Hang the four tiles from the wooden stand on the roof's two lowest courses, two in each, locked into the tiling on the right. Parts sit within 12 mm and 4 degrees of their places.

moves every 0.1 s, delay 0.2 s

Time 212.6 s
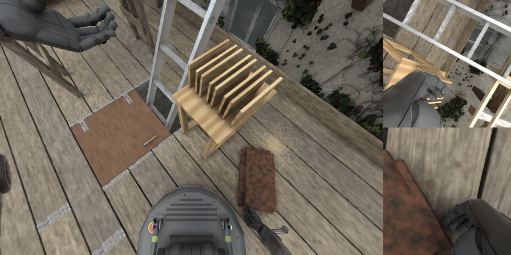C569 R593745206483564575515577438050t515515625i521579626m503579626r487580622l472581609e575620188 L453536331586477546501411455067t515494624i521412625m504412625r488411622l473413610e380578251 E500540

R502500510
R501499507
hold
Ri500498500
Ri500496500
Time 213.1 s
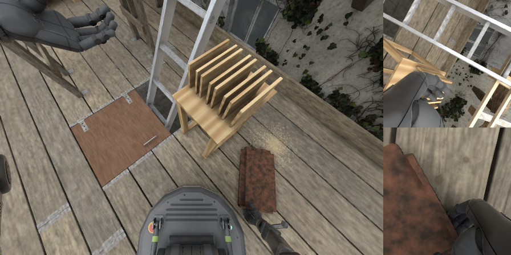C569 R594745211483564575515577438051t515515625i521581626m503579626r487580622l472581609e577620189 L453536331586477546501411455067t515494624i521412625m504412625r488411622l473413610e380578251 E500540

Ri500496499
Rt502516500i500501500m500492501r500501500l500502500
Rt501517500i500501500m500494502
Rt501517500i501492501m500493501r500502500
Rt502517498i503494501m500492500r500501500
Rt502514498i504494502m500492500
Rt501510498i504494501m500491499
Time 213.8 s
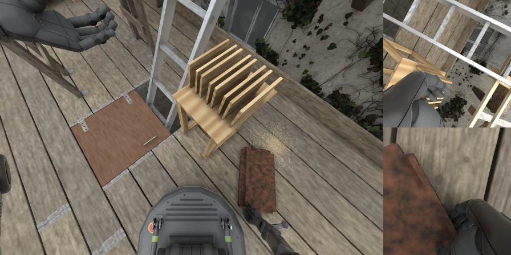C569 R594745211483564575515577438033t517530625i521582626m503575628r487581622l472583609e577620189 L453536331586477546501411455067t515494624i521412625m504412625r488411622l473413610e380578251 E500540

R501499502t500508498i502494501m500491498 L500499499
Rt501513495i500491500
Rt500515494
Rt499517493
Rt499518493
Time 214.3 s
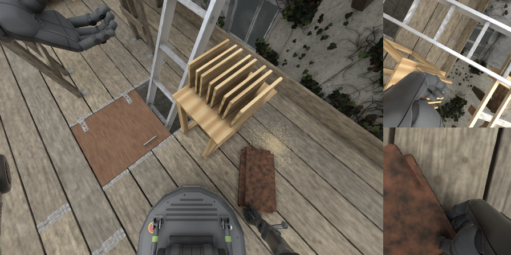C569 R594745210483564575514577437021t518541624i524582628m503572628r487581622l472583609e577620189 L453536331586477546501411455067t515494624i521412625m504412625r488411622l473413610e380578251 E500540

Rt499519492m501492498
hold
R502499503
R507494505498499500500
R504489505497499500500
R501485504500499499500
R498485504504500499500t497496501
R501487503506500499500t497493501
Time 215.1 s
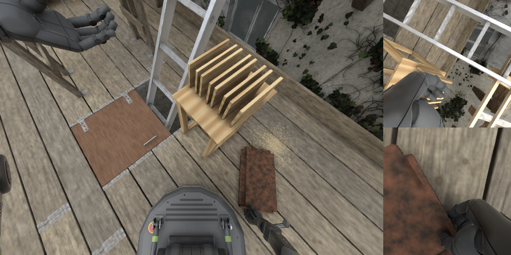C569 R595743211482566573514575436018t516548621i524587627m503577629r487581622l472583609e581617185 L453536331586478546501411455067t515494624i521412625m504412625r488411622l473413610e380578251 E500540

R503485502507500498500t497491501
R503484503507500497500t498495500
R504488504506500497500t500501500
R504492505504499498500i500490500m501488497
Rt501503500m501487497
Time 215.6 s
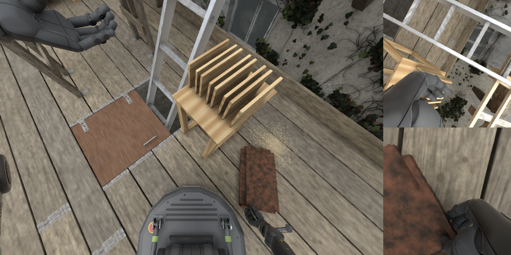C569 R594737211484559579515581443023t513542622i524583628m503576630r487581622l472583609e579613175 L453536331586477546501411455067t515494624i521412625m504412625r488411622l473413610e380578251 E500540

hold
hold
Rt500501500 B499500500
Rt501503500 B494504499
Rt502506498 B485510498
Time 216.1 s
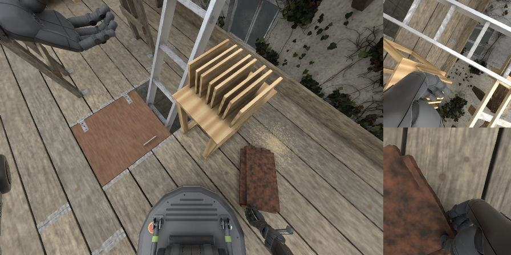C569 R594735212484557581516582445020t514544622i524584628m504576630r487581622l472583609e578613174 L453536331586478546501411455067t515494624i521412625m504412625r488411622l473413610e380578251 E500540

Rt502508497 B474517496
Ri500491500 B463523494
Rt499508496 B455528492
Rt499501499i500495500m500497499 B448532491
Rt498496502i500498500 B446534491
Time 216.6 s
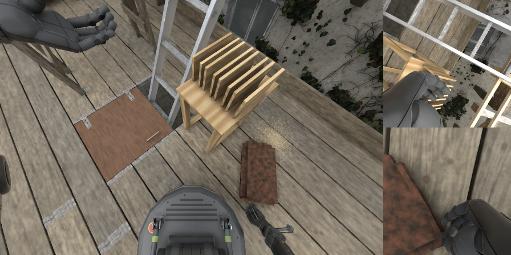C569 R594735213484556581516583446005t516551620i524576628m504565627r487581622l472583609e579613177 L452536330586478546501411455067t515494624i521412625m504412625r488411622l473413610e381578252 E500540

Rt498495503 B444535491
Rt499496502 B446534491
B449532491
B456528493
B463523494
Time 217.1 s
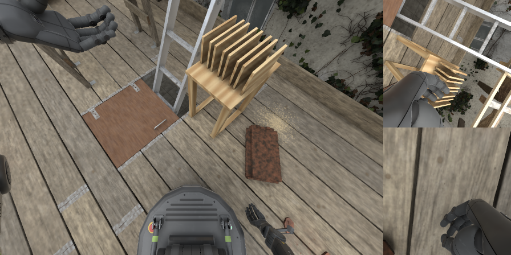C569 R595735213484556581517582446007t514546622i524573628m504565627r487581622l472583609e580613177 L453536331586477546501411455067t515494624i521412625m504412625r488411622l473413610e382578253 E500540

B473517496
B484510497
hold
hold
hold
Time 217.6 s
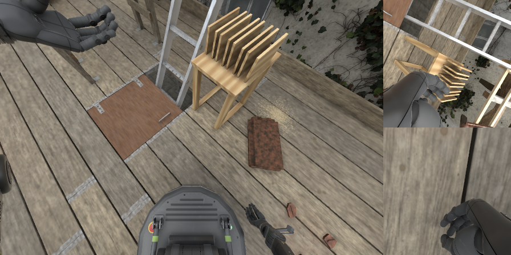C569 R595735214484556581517582446008t514546622i524573628m504565627r487581622l472583609e579613175 L453536331586477546501411455067t515494624i521412625m504412625r488411622l473413610e381579252 E500540

hold
hold
hold
hold
R498502495499500500500t500493502i498492499m500495499r500493501l500493501
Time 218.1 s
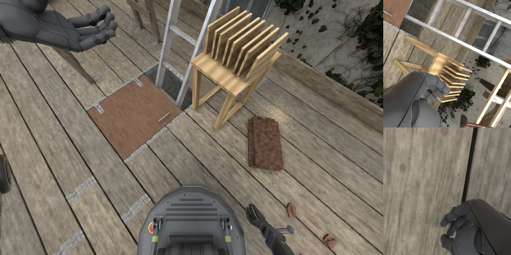C569 R595735213484557581517582446008t514546622i524573628m504565627r487581622l472583609e579613174 L453536331586477546501411455067t515494624i521412625m504412625r488411622l473413610e381578251 E500540

R496505489497500501500t501482502i497492497m500501498r500488500l500486500
R494506486496500501500t501478502i497500498m500508499r500492500l501492500
R495506487496500501500t501478501i498510499m500512499r500502499l501503500
R494506486497500501500t500484500i499513500m500514500r500508500l501509500
R495506486497500501500i500508500l500507500
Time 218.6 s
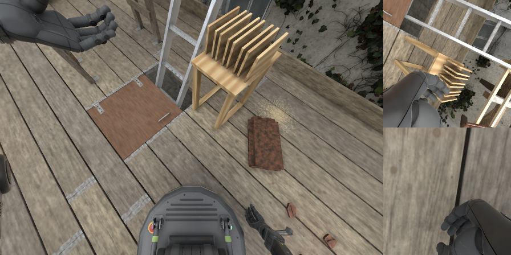C569 R593737209483560578516580442026t515527624i521568625m504568625r487572622l472573609e578613175 L453536331586477546501411455067t515494624i521412625m504412625r488411622l473413610e380578251 E500540

R495506486496501501500
R496505488496501501500
R497504492
hold
hold
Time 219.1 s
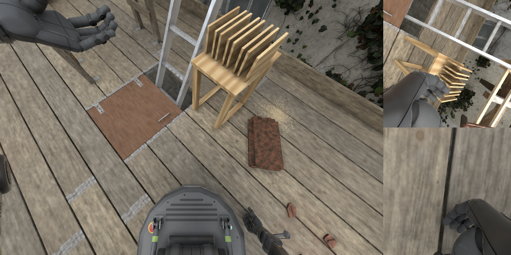C569 R591740202483564575514577437049t515515624i521579625m504579625r487579622l473581609e577614176 L453536331586477546501411455067t515494624i521412625m504412625r488411622l473413610e380578251 E500540

hold
R500499500 B501499500
B506496501
B515491503
B527484505
B537477507
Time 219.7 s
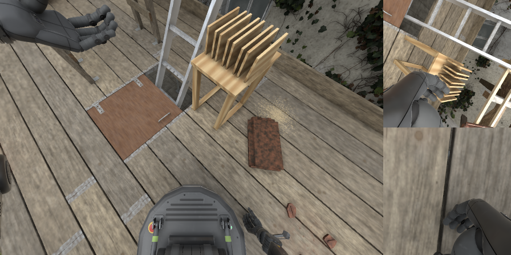C569 R591740202483564575514577437049t515515624i521579625m504579625r487579622l473581609e577615177 L453536331586477546501411455067t515494624i521412625m504412625r488411622l473413610e381579251 E500540

B545472508
B551468509
B554466509
B556465510
B554466510
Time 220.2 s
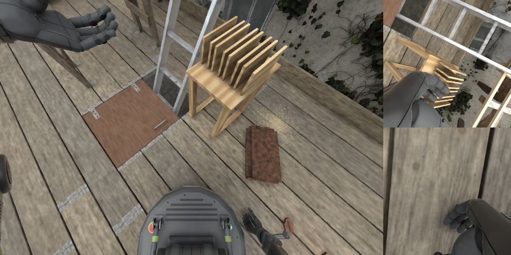C569 R591740202483564575514577437049t515515624i521579625m504579625r487579622l473581609e576615177 L453536331586477546501411455067t515494624i521412625m504412625r488411622l473413610e381578251 E500540

B550470509
B544473508
B536477506
B526483505
B515491503
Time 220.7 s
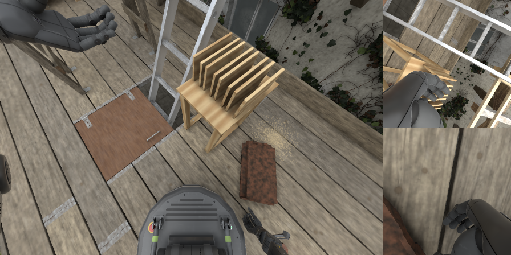C569 R590740201483564575514577437049t515515624i521579625m504579625r487579622l473581609e576615176 L453536331586478546501411455067t515494624i521412625m504412625r488411622l473413610e380578250 E500540

hold
hold
hold
hold
hold
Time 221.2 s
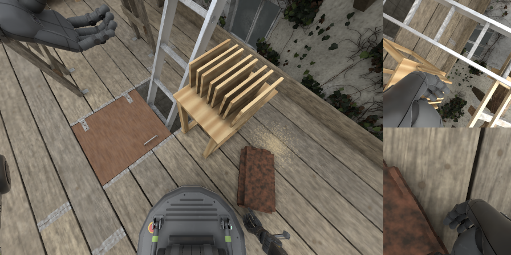C569 R591740202483564575514577437049t515515624i521579625m504579625r487579622l473581609e576615176 L453536331586477546501411455067t515494624i521412625m504412625r488411622l473413610e380578251 E500540

hold
hold
hold
R501504505
R502509510
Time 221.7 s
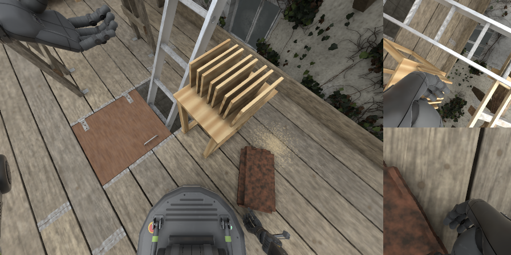C569 R591740202483564575514577437049t515515624i521579625m504579625r487579622l473581609e576615177 L453536331586477546501411455067t515494624i521412625m504412625r488411622l473413610e380578251 E500540

R502511513
R502510512500501500500
R502506512
R502502511
R503500510
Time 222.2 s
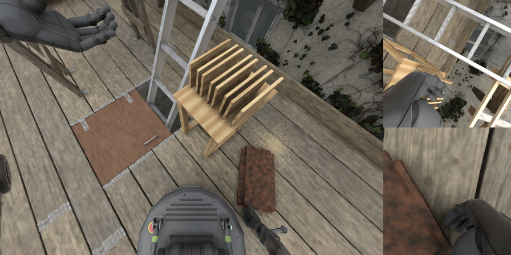C569 R591745207483564575513577437049t515515624i521579625m504579625r487579622l473581609e575619186 L453536331586477546501411455067t515494624i521412625m504412625r488411622l473413610e380578251 E500540

R502500511
R502500510
R502500509
R502499506
R501499505
